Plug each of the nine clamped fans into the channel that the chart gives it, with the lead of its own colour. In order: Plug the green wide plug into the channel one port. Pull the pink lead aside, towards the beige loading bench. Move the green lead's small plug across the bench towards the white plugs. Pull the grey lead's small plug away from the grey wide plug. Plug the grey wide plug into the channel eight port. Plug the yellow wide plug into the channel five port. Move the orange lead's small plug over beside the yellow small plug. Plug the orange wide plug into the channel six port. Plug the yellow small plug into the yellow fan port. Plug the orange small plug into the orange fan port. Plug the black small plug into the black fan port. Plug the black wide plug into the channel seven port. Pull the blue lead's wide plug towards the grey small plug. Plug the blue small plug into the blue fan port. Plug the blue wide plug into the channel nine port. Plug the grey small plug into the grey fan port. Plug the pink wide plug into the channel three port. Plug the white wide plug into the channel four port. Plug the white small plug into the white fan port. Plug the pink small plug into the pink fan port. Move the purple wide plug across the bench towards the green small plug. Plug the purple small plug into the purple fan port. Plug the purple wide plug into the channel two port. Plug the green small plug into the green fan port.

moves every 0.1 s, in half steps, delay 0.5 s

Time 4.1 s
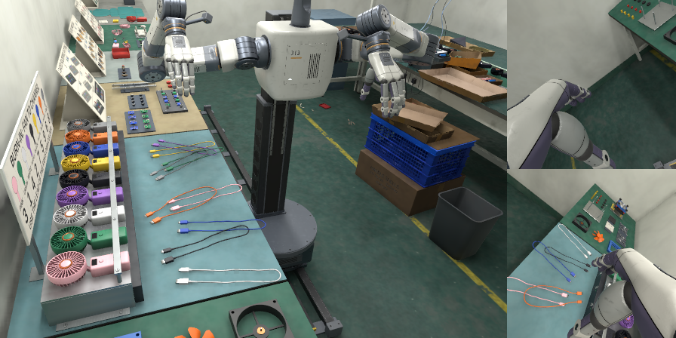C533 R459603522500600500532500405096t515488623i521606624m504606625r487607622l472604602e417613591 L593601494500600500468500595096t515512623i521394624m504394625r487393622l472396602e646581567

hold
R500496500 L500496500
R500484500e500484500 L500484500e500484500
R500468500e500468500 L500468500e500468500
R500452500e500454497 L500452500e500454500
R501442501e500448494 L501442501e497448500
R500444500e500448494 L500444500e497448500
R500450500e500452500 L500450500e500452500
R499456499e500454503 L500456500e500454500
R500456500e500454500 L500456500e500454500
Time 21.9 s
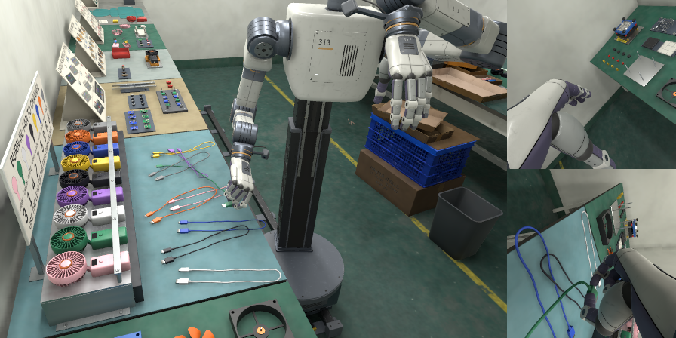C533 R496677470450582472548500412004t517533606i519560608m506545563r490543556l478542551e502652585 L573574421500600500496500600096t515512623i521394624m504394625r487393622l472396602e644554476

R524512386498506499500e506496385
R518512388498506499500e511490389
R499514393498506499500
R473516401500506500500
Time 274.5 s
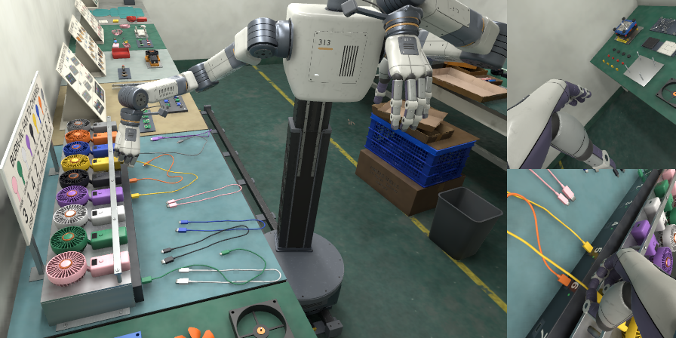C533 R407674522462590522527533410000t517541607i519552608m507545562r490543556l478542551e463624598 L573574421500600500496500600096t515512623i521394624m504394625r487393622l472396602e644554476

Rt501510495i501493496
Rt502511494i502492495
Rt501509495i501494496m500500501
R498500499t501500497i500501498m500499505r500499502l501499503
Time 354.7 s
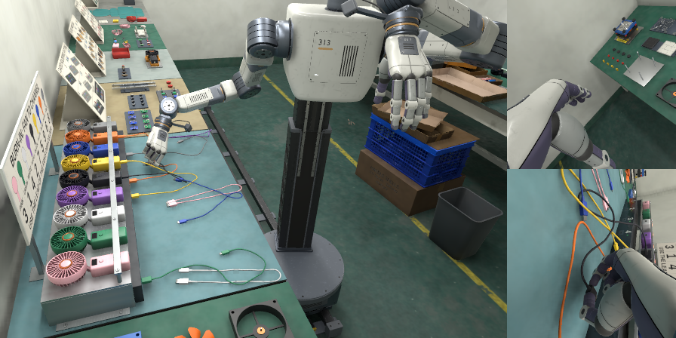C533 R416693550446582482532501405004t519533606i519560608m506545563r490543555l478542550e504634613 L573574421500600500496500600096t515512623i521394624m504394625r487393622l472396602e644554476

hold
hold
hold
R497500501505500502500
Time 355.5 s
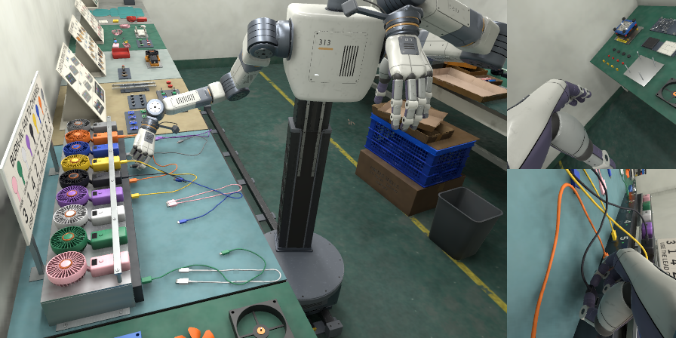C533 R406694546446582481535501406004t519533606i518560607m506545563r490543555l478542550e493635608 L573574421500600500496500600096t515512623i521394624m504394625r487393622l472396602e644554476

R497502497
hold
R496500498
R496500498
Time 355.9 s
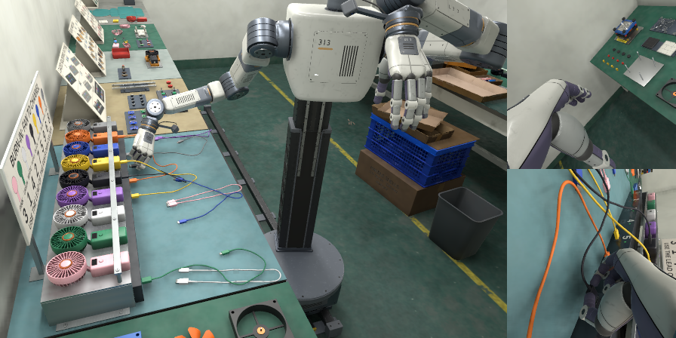C533 R405693546445582484535506406004t518533606i518560608m506545563r490543555l478542550e492634609 L573574421500600500496500600096t515512623i521394624m504394625r487393622l472396602e644554476

R496500498
R496500500t501508497i502492496
hold
R496502500t501509496i502491496
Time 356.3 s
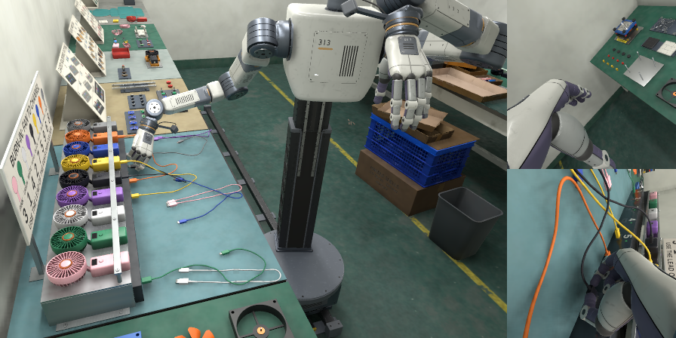C533 R404694546444582485535506406004t518533606i518560608m506545563r490543555l478542550e491634609 L573574421500600500496500600096t515512623i521394624m504394625r487393622l472396602e644554476

R494502499t500511495i501489495
Rt501512494i502488494
R494500499t501514493i502486492
Rt501515492i502485491
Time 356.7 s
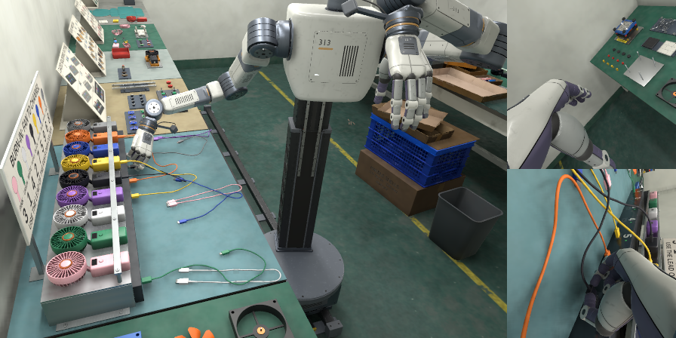C533 R404694546444582485535506406004t518533606i518560608m506545563r490543555l478542550e491634608 L573574421500600500496500600096t515512623i521394624m504394625r487393622l472396602e644554476

Rt501517491i502483490
hold
hold
R496500498500500500500
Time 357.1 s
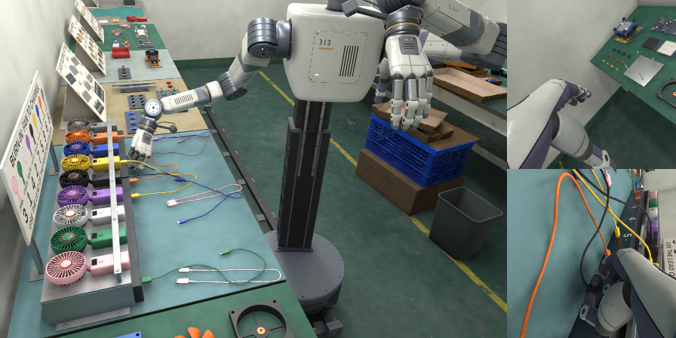C533 R403694546444582485535506406004t518533606i519560608m506545563r490543555l478542550e490634608 L573574421500600500496500600096t515512623i521394624m504394625r487393622l472396602e644554476

hold
Rt503519488i504482487
R495500498496502498500t503520488i504481487
R495500498493504497500
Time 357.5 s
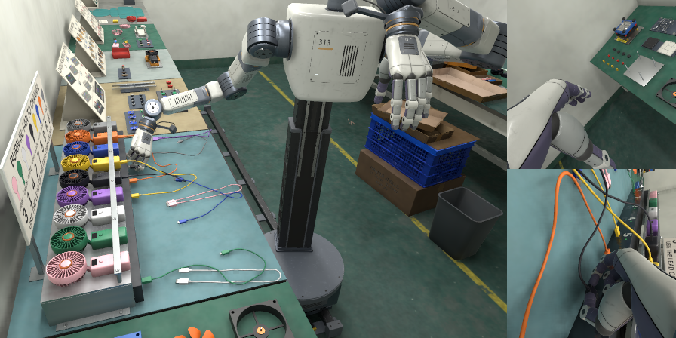C533 R403694546445582485535506406004t518533606i519560608m506545563r490543555l478542550e490634608 L573574421500600500496500600096t515512623i521394624m504394625r487393622l472396602e644554476

R495500498490506498500t502520488
R495500498490508498500
hold
hold
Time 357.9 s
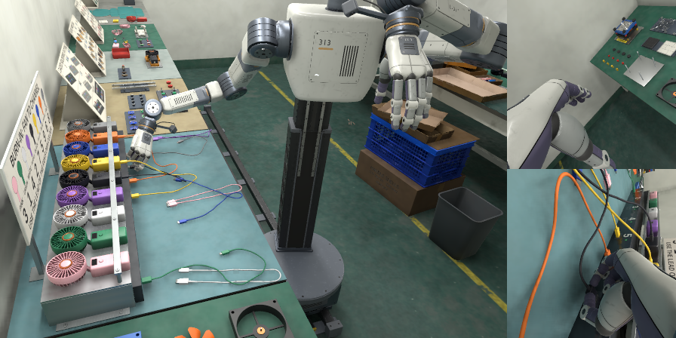C533 R403694546445582485535506407004t518533607i518560608m506545563r490543555l478542550e490634608 L573574421500600500496500600096t515512623i521394624m504394625r487393622l472396602e644554476

R492500499
R492500499500498500500
hold
hold
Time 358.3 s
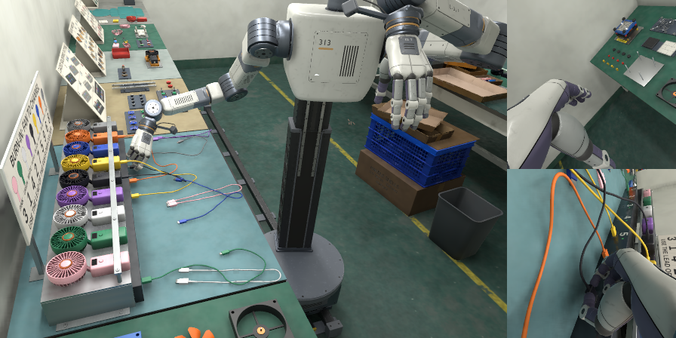C533 R403694545446582482532501405004t519533607i518560608m506545563r490543555l478542550e491636607 L573574421500600500496500600096t515512623i521394624m504394625r487393622l472396602e644554476

R490500498502498501500
R488500497505496502500t501521487i504480487
R487500499505492502500
R487500499505490504500i504480486
R488502497504496502500
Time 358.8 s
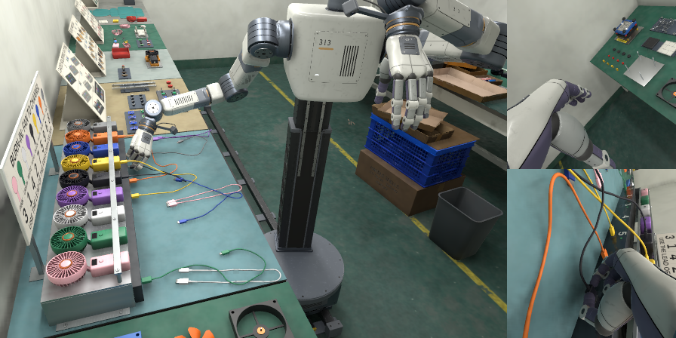C533 R403694545446582481532499405004t519533607i518560608m506545563r490543555l478542550e491636607 L573574421500600500496500600096t515512623i521394624m504394625r487393622l472396602e644554476

R487500494502506501500
R488500493499514502500
R488500493499514502500
R487502494499506502500
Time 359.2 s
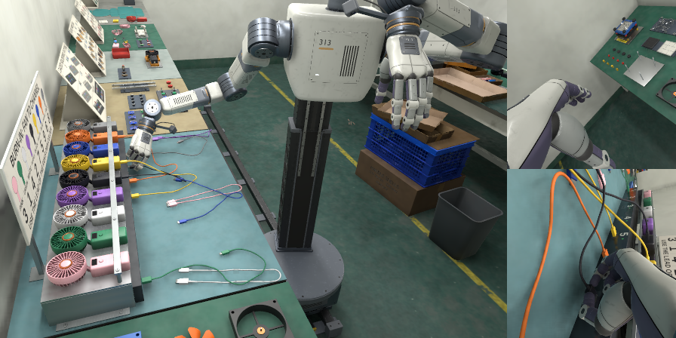C533 R403693545446582482535502406004t519533607i519560608m506545563r490543555l478542550e490635607 L574574421500600500496500600096t515512623i521394624m504394625r487393622l472396602e644554476

R484502497500494500500
R483502499500486500500
R483500499500486500500
R484500497499496502500
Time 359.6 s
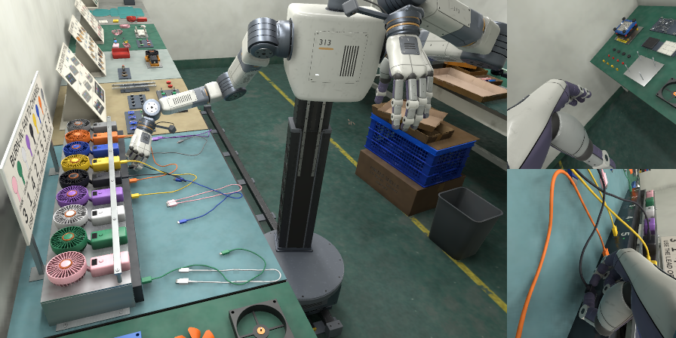C533 R403693545445582484533503406004t519533607i519560608m506545563r490543555l478542550e489635607 L574574421500600500496500600096t515512623i521394624m504394625r487393622l472396602e644554476

R484500493499506502500
R484500493499510502500
hold
hold
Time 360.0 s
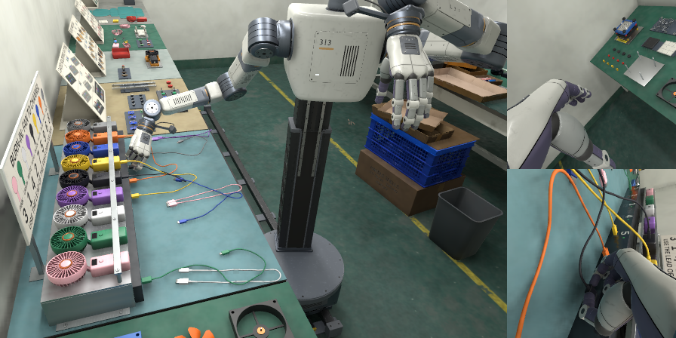C533 R402694545446582483535503406004t519533606i519560608m506545563r490543555l478542550e489635607 L574573421500600500496500600096t515512623i521394624m504394625r487393622l472396602e644554476

hold
R490502498500500500500
hold
R488502497
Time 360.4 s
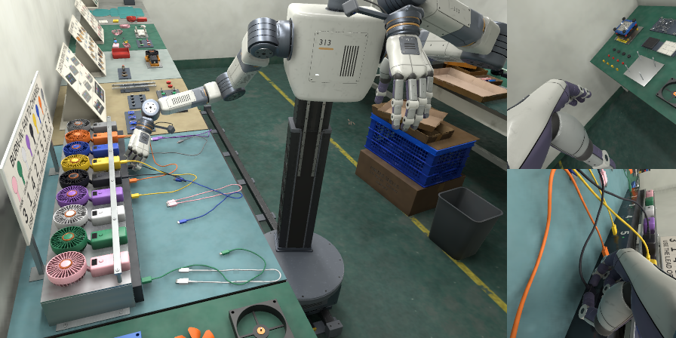C533 R401693545445582483534503406004t520533606i519560608m506545563r490543555l478542550e488635607 L573574421500600500496500600096t515512623i521394624m504394625r487393622l472396602e644554476

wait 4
R494502498
R500500500
R502500501
R504500500
R506500501t499518490i503483489
Rt498513493i502487492m500500499r500501499l500500499
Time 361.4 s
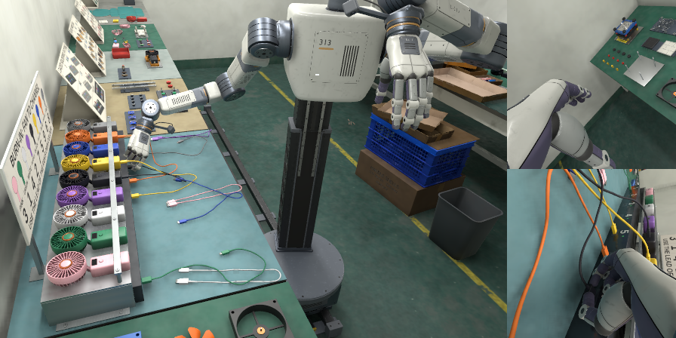C533 R401693545445582483534503406004t520533606i519560608m506545563r490543555l478542550e488635607 L574574421500600500496500600096t515512623i521394624m504394625r487393622l472396602e644554476

Rt499512493i502488493
Rt500515491i503486491l500500501
Rt501517490i504484489r500500501l500500501
R500500500t501520488i503482487m500500501
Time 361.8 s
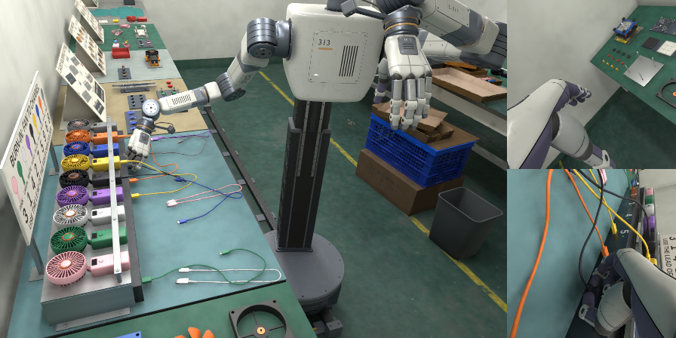C533 R401693545445582483533503406004t519533607i519559608m506545563r490543555l478542550e489635607 L573574421500600500496500600096t515512623i521394624m504394625r487393622l472396602e644554476

R498500499t502521487i504480486
R496500500t502518490i504483489
R495500498t501513493i502487492m500500499r500500499
Rt501507496i502493496
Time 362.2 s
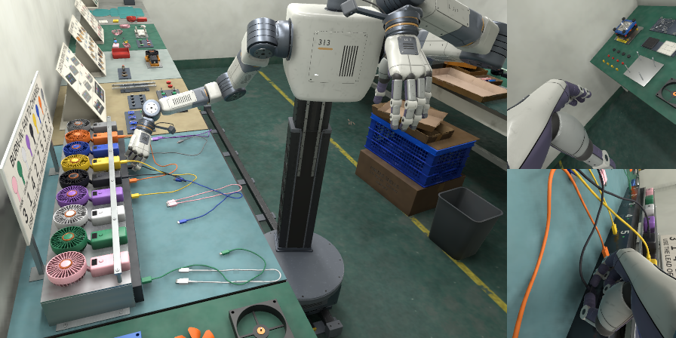C533 R402694545445582483533503406004t518533607i519559608m506545562r490544555l478542550e489635607 L573574421500600500496500600096t515512623i521394624m504394625r487393622l472396602e644554476

R496500498t500501500i501500500m500500501r500500501
R498500499t499498500i500502500m500500501r500500501
R500500500t499495501i499504500
Rt499492500i499508500m500499503r500499502l500499501
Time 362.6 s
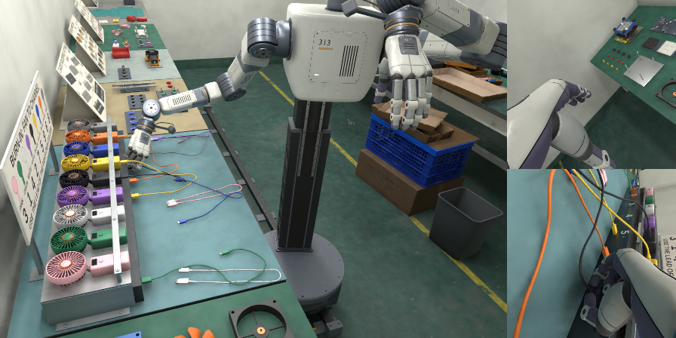C533 R402694545445582483534503406004t517533607i518560608m506545563r490544556l478542551e489635607 L573574421500600500496500600096t515512623i521394624m504394625r487393622l472396602e644554476

Rm500499507r500498503l501497503
Rt500498499i499504499m500498507r500496504l501497504
Rm500500506r500498506l501499505
Rm500500505l501500504
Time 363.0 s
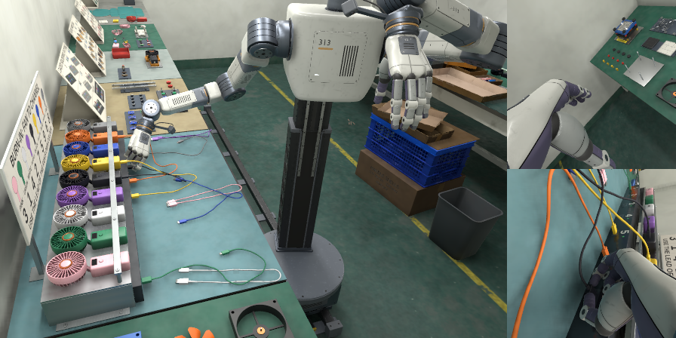C533 R401694545445582483533503406005t518532607i519561608m506545563r490543556l478542551e489635607 L573574421500600500496500600096t515512623i521394624m504394625r487393622l472396602e644554476

R502496501i500499500r500500503
R510476507r500500503l500500502
R524450515501500498500r500500503l500500502
R546430520501498492500
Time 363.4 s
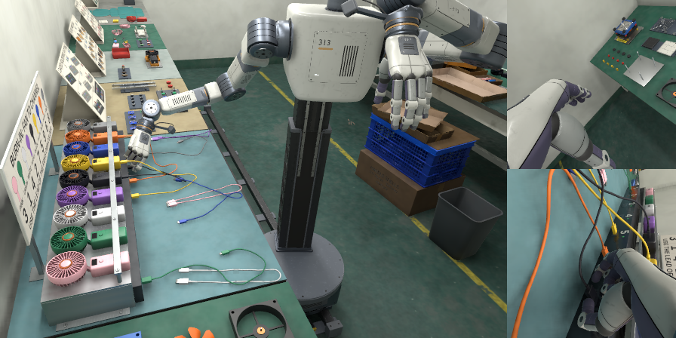C533 R402694545445582483533503406015t517525607i518568608m506544569r490541559l478539554e489635607 L573574421500600500496500600096t515512623i521394624m504394625r487393622l472396602e644554476

R566420520503494484500
R579422513503490477500
R589428502506488472500e521462537
R593444477508488473500e514482517
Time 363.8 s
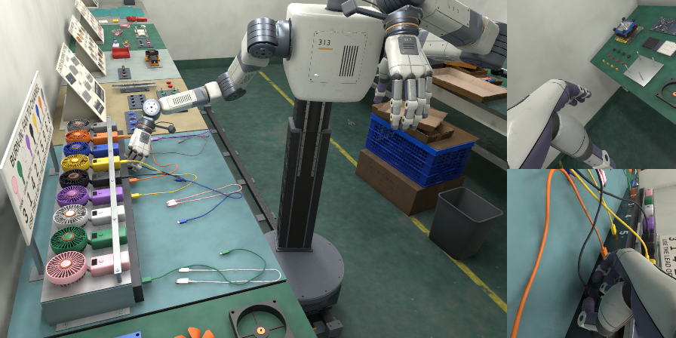C533 R402692545445582483534503406014t517526606i517568608m506543574r490540564l479539558e490634608 L573574421500600500496500600096t515512623i521394624m504394625r487393622l472396602e644554476

R594456454509486474500e501492507
R592472433510484476500
R587480425510484478500
R572486431507488484500
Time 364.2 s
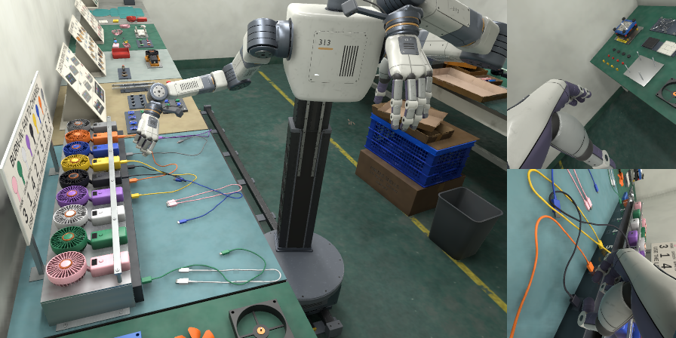C533 R414678549453586483537502407014t517526606i517567608m506543574r490540566l479539559e494626617 L573574421500600500496500600096t515512623i521394624m504394625r487393622l472396602e644554476

R556488446506490487500
R533492469
hold
hold
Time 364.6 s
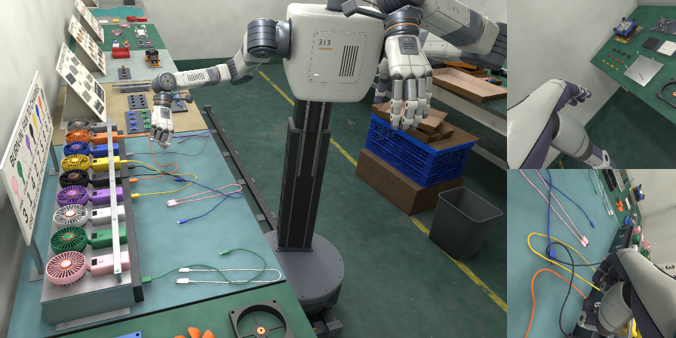C533 R432669541469594485545501411014t517526606i517567608m506543574r490540566l479539559e495623620 L573574421500600500496500600096t515512623i521394624m504394625r487393622l472396602e644554476

hold
R510514498501514498500t500505500i500495500
R520528494501526498500
R530536491500534496500i500495500
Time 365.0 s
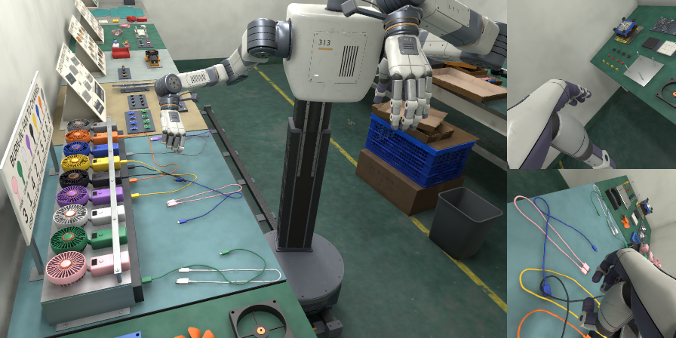C533 R444667531478597488551501414014t517526606i517567608m506543574r490540566l479539559e490623618 L573574421500600500496500600096t515512623i521394624m504394625r487393622l472396602e644554476

R530536491499536497500i500497500
R529536493501538498500t500501500
R529538493501538498500t500502500
R527536492501536498500t500500499i500497499r500500499
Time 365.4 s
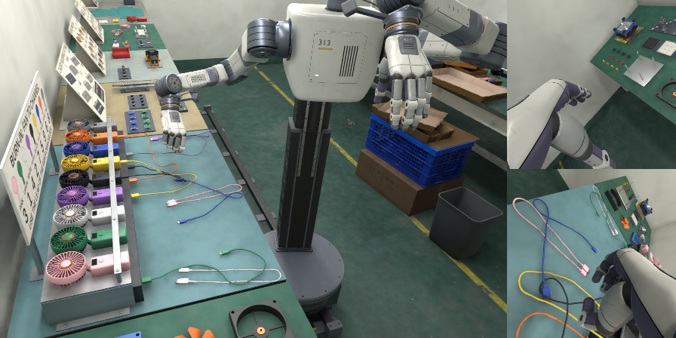C533 R445667530479597488549500413012t517527606i517566608m506543574r490540566l479539559e491624618 L573574421500600500496500600096t515512623i521394624m504394625r487393622l472396602e644554476

R527536494501536498500t501504498i501493497m500500498r500500497l500500498e563522486
R527538494501536498500t500501499i500498499m499500500r500500499l501500500e554512491
R527542494501536498500t500500501i499502501m500500501r500500501l500500501e549508493
R524548495500534500500i499504502e550510489
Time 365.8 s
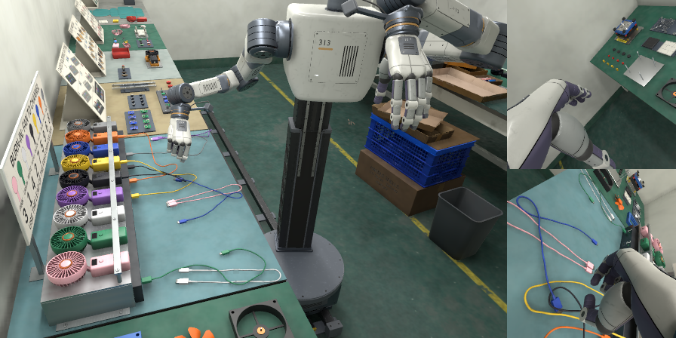C533 R450675529478597494527500404006t517531606i518561608m506543574r490540566l479539559e502629617 L573574421500600500496500600096t515512623i521394624m504394625r487393622l472396602e644554476

R523554497500534500500e553512484
R520556498500530500500e547512483
R517554496500526500500e534510487
R510548498e510502498
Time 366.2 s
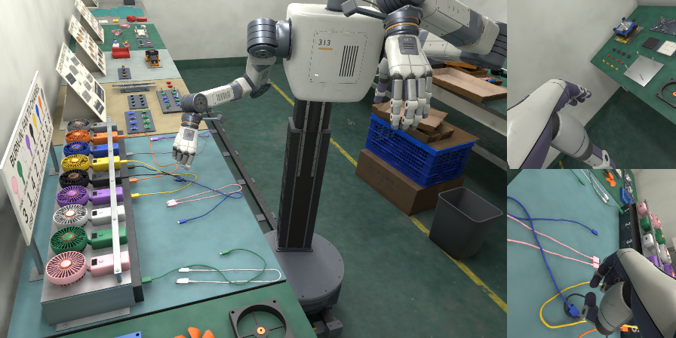C533 R455682528479598499503500400001t518534605i519557606m506543573r490540565l479539558e514633615 L573574421500600500496500600096t515512623i521394624m504394625r487393622l472396602e644554476

R504542500499506502500e489496506
R500526500e485494509
hold
hold
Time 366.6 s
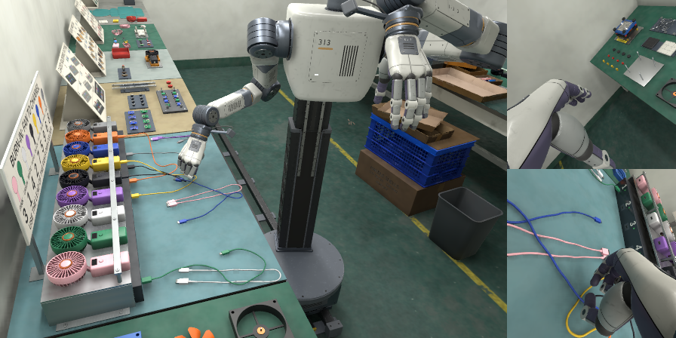C533 R460692528480598504480500402003t517533606i518560608m507543574r490540566l478539560e523635612 L573574421500600500496500600096t515512623i521394624m504394625r487393622l472396602e644554476

hold
Rt500505500i500496501
hold
hold
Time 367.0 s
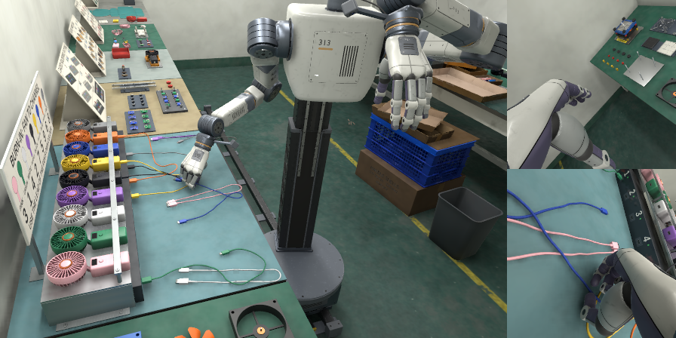C533 R461699527479598505474499404003t517533606i518560607m507543574r490540566l478539560e523635612 L573574421500600500496500600096t515512623i521394624m504394625r487393622l472396602e644554476

Ri500496501
Ri500496501
Rt500501501i500496501
Rt500503500i500495500
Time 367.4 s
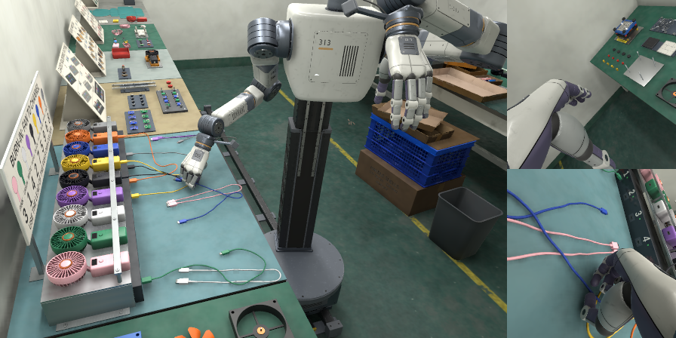C533 R461699527479598504474499404002t517534606i518559607m507543574r490540566l478539560e523635612 L573574421500600500496500600096t515512623i521394624m504394625r487393622l472396602e644554476

Rt500504500
Rt500504500i500495500
Rt500504500i500499500
Rt501504500
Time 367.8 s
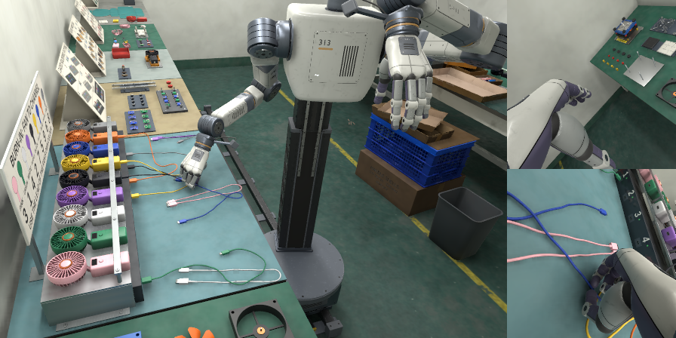C533 R461699526479598504474499404000t517538606i518557608m507543574r490540566l478539560e523635612 L573574421500600500496500600096t515512623i521394624m504394625r487393622l472396602e644554476

Rt501505500
Ri500499500
Rt501503499i500499500
R500510504t501502498i500496499m500500499r500500499l500500499
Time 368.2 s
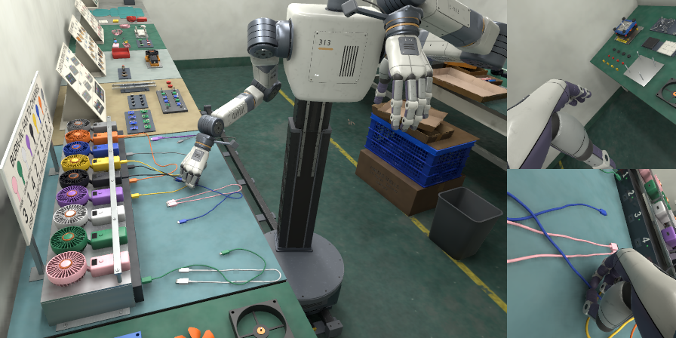C533 R461699526479598504474499404000t517540607i519556608m507543574r490540566l478539560e523635612 L573574421500600500496500600096t515512623i521394624m504394625r487393622l472396602e644554476

Rt501504496i501494497m500500497r500500497l500500497
Rt502506496i502493497l501500497
Ri501493497m500500497r500500497
Rm500500497r500500497l501501498
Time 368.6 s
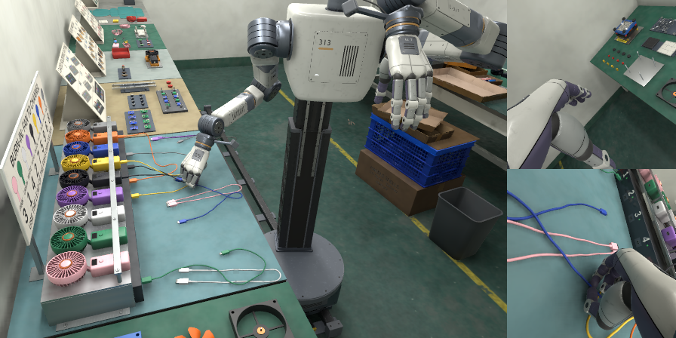C533 R461699527479598504474499404000t517543607i518557608m507543574r490540566l478539560e523635612 L573574421500600500496500600096t515512623i521394624m504394625r487393622l472396602e644554476

Rm500500497r500500497l501501498
Ri501494498m500500497r500500497l500500498
Rm500500497r500500497l500500498
R503500503m500500497l500500498e496496505
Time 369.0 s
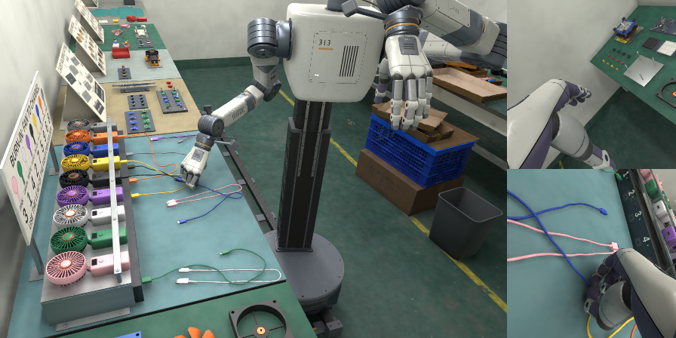C533 R461699527479598504474499404000t517544606i519557607m507544572r490540564l479539557e523635612 L573574420500600500496500600096t515512623i521394624m504394625r487393622l472396602e644554476

R508486501m500500497r500501498l500501498e487488514
R513474499m500500497l500501498e480480520
R518466495t501504497i501495498m500501498r499501498e480478522
R522470490501496498500t501502498i501497499r499501499l500501499e471476522
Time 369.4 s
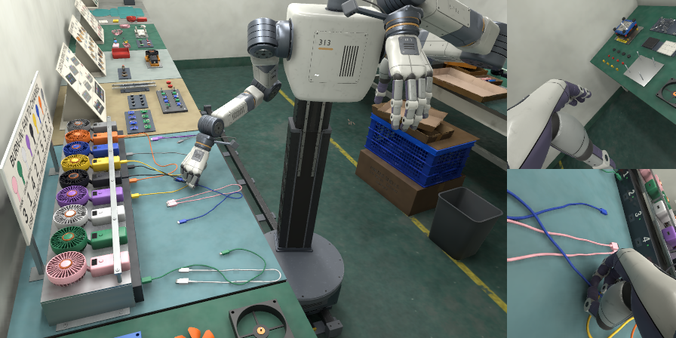C533 R461699527479598504474499404000t517544606i519556607m507544568r491540560l479540554e523635612 L573574421500600500496500600096t515512623i521394624m504394625r487393622l472396602e644554476

R527474488500490496500t501502499i500498500m500501501r499502500l500500501e456470527
R530478487499484493500m500500502r500501501e445466526
R531482489500482491500m500499503r500500502l500499502e448470523
R531482489500482491500
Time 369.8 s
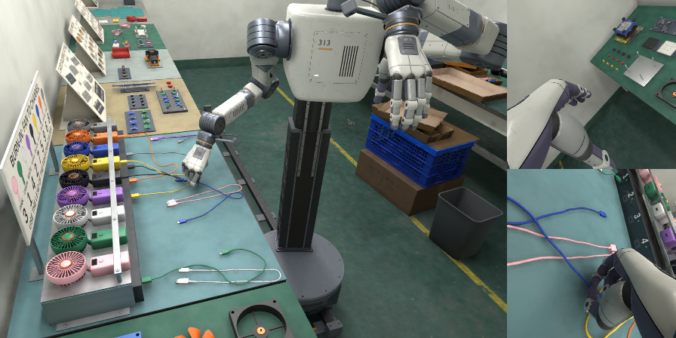C533 R463696527480598505474500404000t517544606i519556607m507544564r491541558l479541552e521633615 L573574421500600500496500600096t515512623i521394624m504394625r487393622l472396602e644554476

R530478487499484493500
R524474489498488495500
R520472489
R514476493
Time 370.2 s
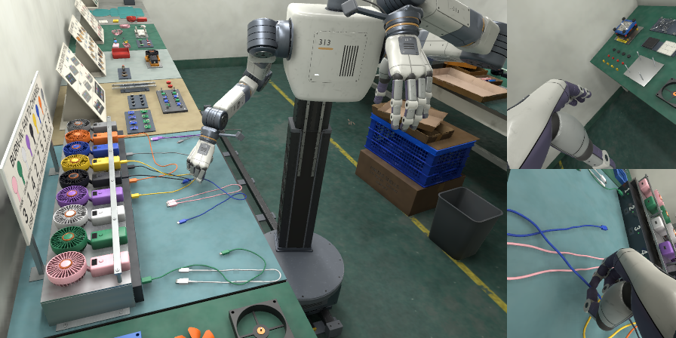C533 R468691524482598504481500402000t517542607i519556608m507545565r490542558l478541552e514628619 L573574421500600500496500600096t515512623i521394624m504394625r487393622l472396602e644554476

hold
hold
hold
hold
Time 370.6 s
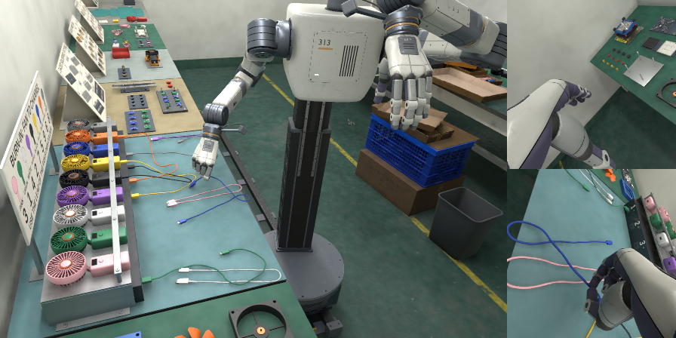C533 R473687522486599501490500400000t517542607i519556608m507544566r490542559l478541553e507624622 L573574421500600500496500600096t515512623i521394624m504394625r487393622l472396602e644554476

hold
R498498504500498500500
R494482519501492498500
R486464537500484496500e452430536
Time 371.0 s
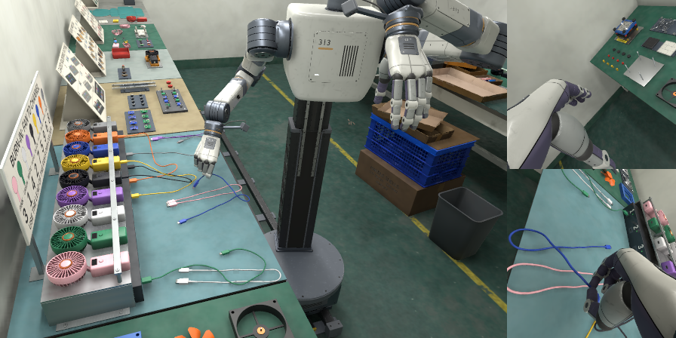C533 R475684522486599501490500400000t517542607i519556608m507544566r490542559l478541553e508624622 L573574421500600500496500600096t515512623i521394624m504394625r487393622l472396602e644554476

R477456558500478496500e481426540
R469462571500476496500e536456529
R466476583500478496500t501504498i501497499l501500500e570484515
R465490585499478497500i501497498m500501499e568496508
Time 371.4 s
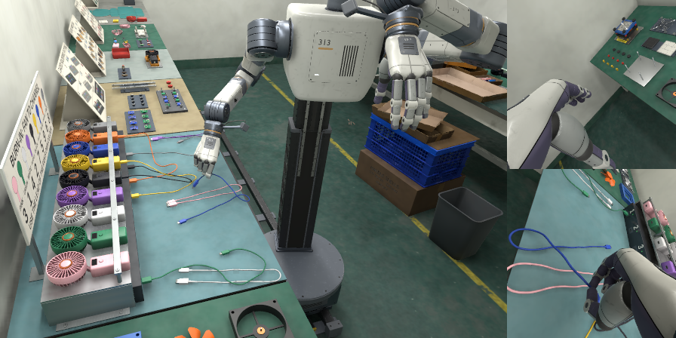C533 R474683523487599501492500400000t517542607i519556608m507544566r490542559l478541553e506622623 L573574421500600500496500600096t515512623i521394624m504394625r487393622l472396602e644554476

R464498587500480500500t501505497i501496498m500501498r500501499l500501499e555496504
R462500586500482500500t501506497r500501498l500501498e541498501
R462500588500482500500t501505497m500500498e528498501
R462504588500482500500t501504498i500497499e514496502
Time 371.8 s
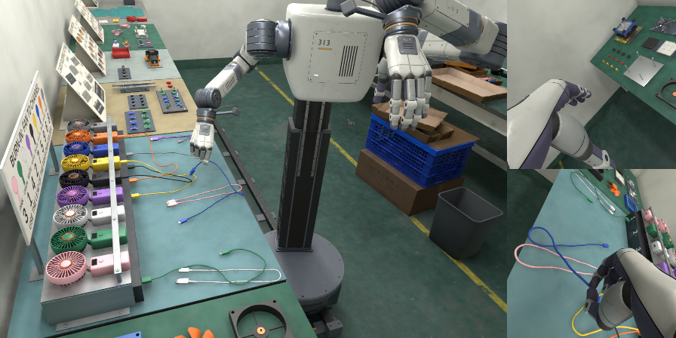C533 R470677533489599500505500400000t517542607i519556608m507544566r490542559l478541553e505612629 L573573421500600500496500600096t515512623i521394624m504394625r487393622l472396602e644554476

R459514585501486503500t501503498m499500500e505496502
R459524580501492503500i500498499m500500502r500500501l501499501
R463534565500498504500l501499502
R471538546500500504500m500500502r500500502e492502499
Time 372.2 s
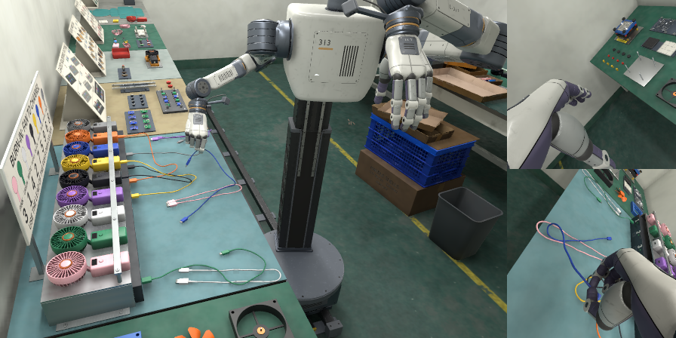C533 R463676550490599498518500402000t517543606i519555607m507545564r490542557l478542552e516611630 L573574421500600500496500600096t515512623i521394624m504394625r487393622l472396602e645554476

R487538525e494502499
R500536511e493498501
R509534504e497500501
R513534501m500500501r500499500
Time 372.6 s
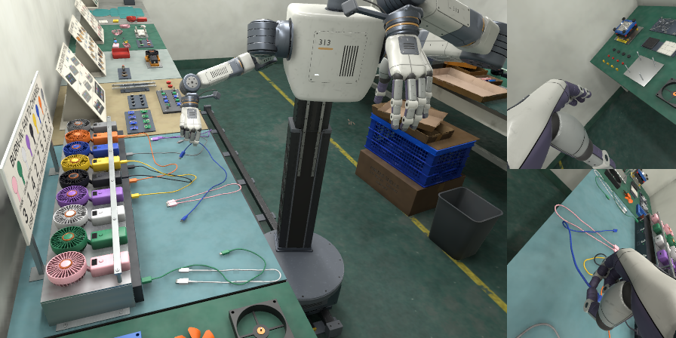C533 R455679566489599496525499403000t517543607i519556608m506544565r490542558l479541552e518611630 L573574421500600500496500600096t515512623i521394624m504394625r487393622l472396602e644554476

R513534501e500502500
R513534501e498500499
R513534501e497496501
R514534502e498500499
